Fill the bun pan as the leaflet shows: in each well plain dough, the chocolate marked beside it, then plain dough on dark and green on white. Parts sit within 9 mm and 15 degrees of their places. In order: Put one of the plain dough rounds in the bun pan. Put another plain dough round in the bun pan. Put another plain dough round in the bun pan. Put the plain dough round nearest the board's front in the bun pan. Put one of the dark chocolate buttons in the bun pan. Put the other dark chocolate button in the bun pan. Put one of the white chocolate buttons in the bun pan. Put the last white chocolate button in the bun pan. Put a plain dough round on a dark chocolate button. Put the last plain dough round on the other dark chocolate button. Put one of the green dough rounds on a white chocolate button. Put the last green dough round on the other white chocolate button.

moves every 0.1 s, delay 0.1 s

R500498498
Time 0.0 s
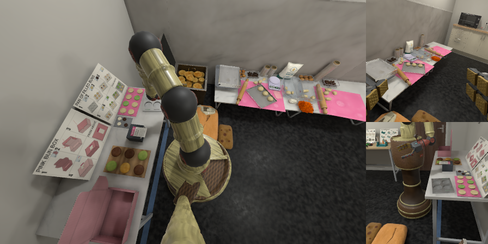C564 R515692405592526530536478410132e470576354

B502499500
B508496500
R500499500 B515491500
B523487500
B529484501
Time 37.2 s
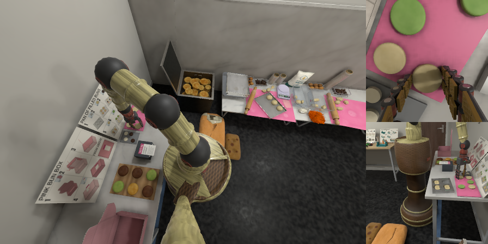C564 R407753364500600500593500537051e441587338

hold
hold
hold
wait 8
R501498500
R502491500
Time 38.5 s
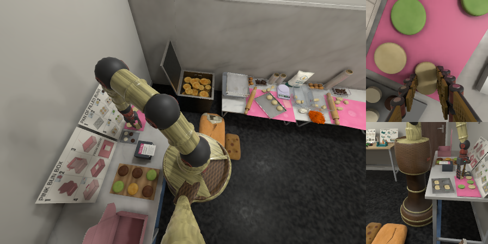C564 R407752364500600500593500537034e441587338

R504483501
R512478506
R523478511
R535484517
R543492522499501500500
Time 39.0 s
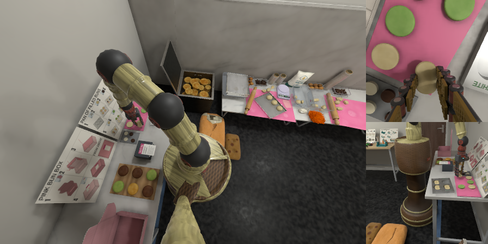C564 R414744368500600500593500537034e446580338

R547498524
R547499523500502500500
R544500520
R538501518
R528505513
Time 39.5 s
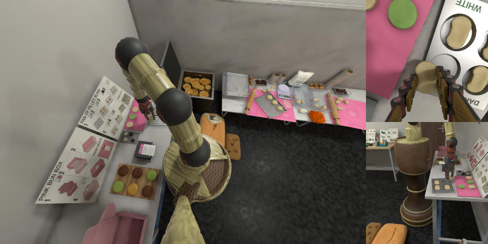C564 R436744379499600499594501535034e460577348

R517509508
R508510503
R503508500501501499500
R500506498
R500504498
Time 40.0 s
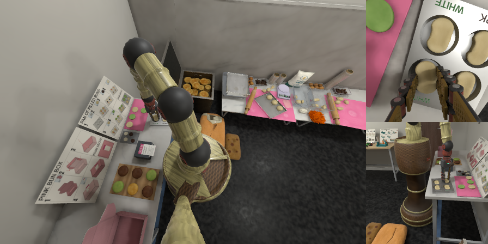C564 R443749382500600500594500534034e464581353

hold
hold
R500499499
R500499499
hold
hold
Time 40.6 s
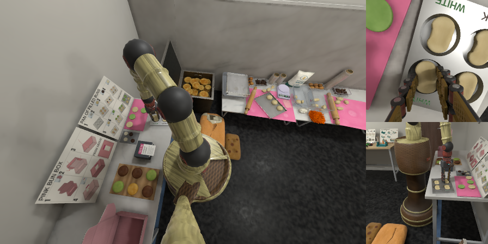C564 R443750382500600500594500534034e463582353

hold
R500498498
hold
hold
R500498499
hold
R500498499500500500522
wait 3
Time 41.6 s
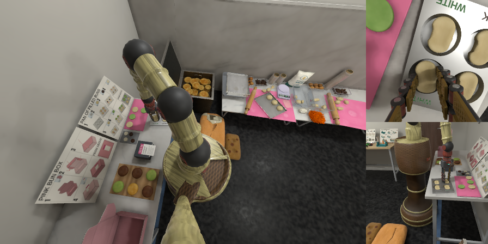C564 R443750382500600500594500534034e463582353

hold
hold
hold
hold
hold
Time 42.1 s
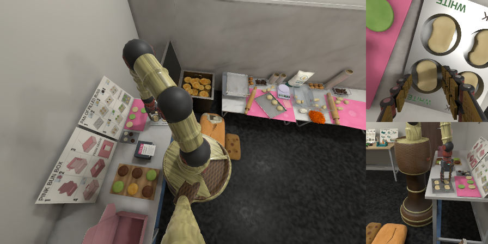C564 R443750382500600500594500534056e463582353

hold
R500490499500500500487
R499482496501501500500
R491477488504503500500
R484479476506504500500
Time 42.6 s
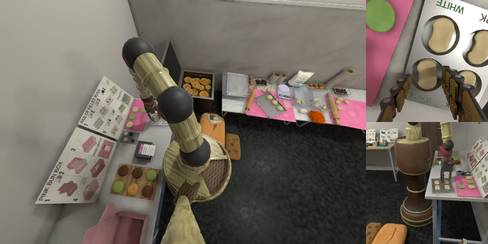C564 R442747381500600501594500533056e464579351

R475486467507505500500
R470493461507506499500
R468498459507507499500
R468498458508507500500
R468499457508507501500
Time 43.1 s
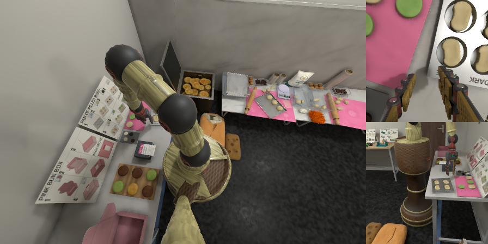C564 R429741365502599513597495524043e456574332

R468498457508507501500
R468499458507507500500
R467499459507507500500
R469500461507506501500
R472499463506506501500
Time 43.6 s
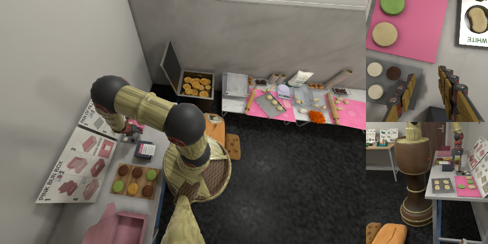C564 R411741344505596527599492510043e450580308

R478499469505505501500
R483498477504503501500
R492499488502502500500
hold
R501499500
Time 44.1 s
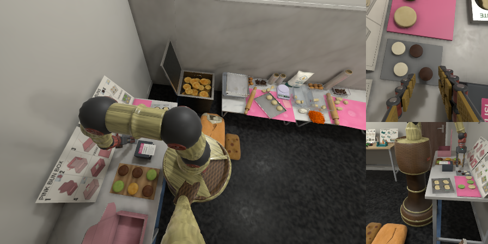C564 R400741330508593536600491502043e445584296

hold
hold
hold
hold
R502499501
hold
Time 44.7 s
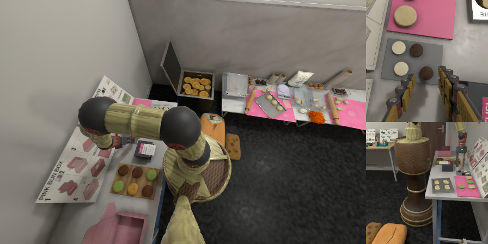C564 R400741329508593535600491502043e444584295

hold
hold
R502504507500501500500
R502510513500503500500
R502516512500503500500
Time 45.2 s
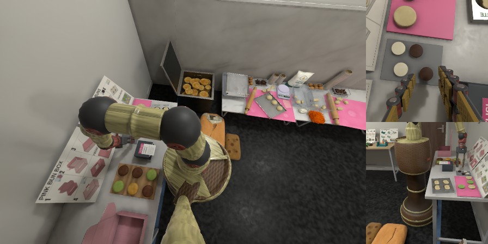C564 R400742331508593535600491501043e444585296

R501518508500503501500
R502516503
R502510501
R502504500
hold
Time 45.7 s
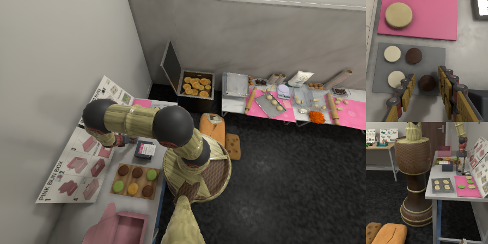C564 R401751334509593535600491497043e441592299

R501498500
hold
R501498500500500500482
hold
hold
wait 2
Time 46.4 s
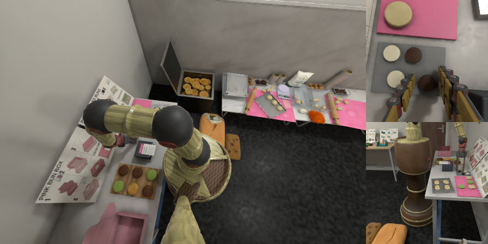C564 R401751334509593535600491497043e441593299

hold
hold
hold
R501498500500500500494
hold
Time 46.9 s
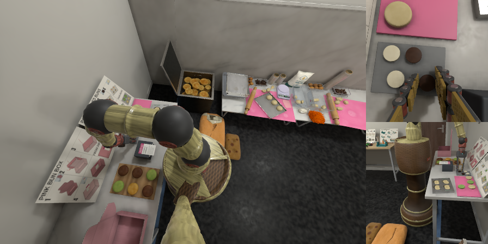C564 R401751334509593535600491497030e441593299

hold
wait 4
R502490501
R504482502
R512476509
R524477518
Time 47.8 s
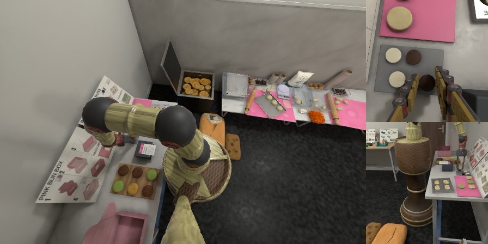C564 R402746334509593535600492497030e442590299

R534483527
R541492533
R544498535e523497520
R543499535
R543499535
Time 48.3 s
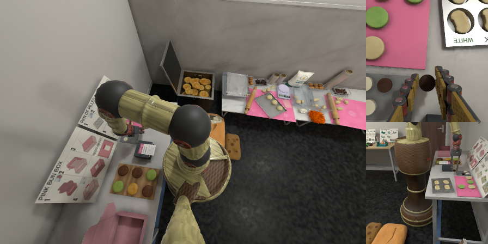C564 R420740350509594534600492497030e454581307

R543497535
R545498535
R544498535
R544499535
R544499535
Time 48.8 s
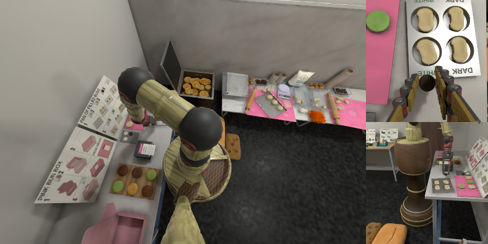C564 R443740368508594534600492497030e467579317

R541500533
R537501529
R527505521
R517508514
R508509506
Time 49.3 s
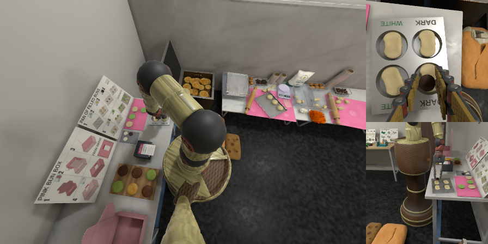C564 R460742382509594534600492497030e479580325

R502508501
R500507499
R500505499
hold
hold
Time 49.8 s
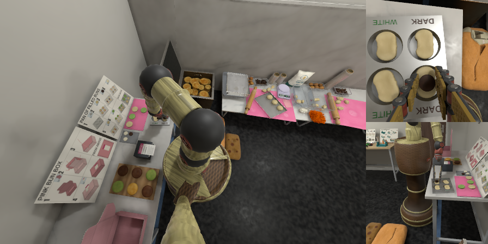C564 R462747383509593535600491497030e480585327

hold
hold
hold
R500499499
hold
hold
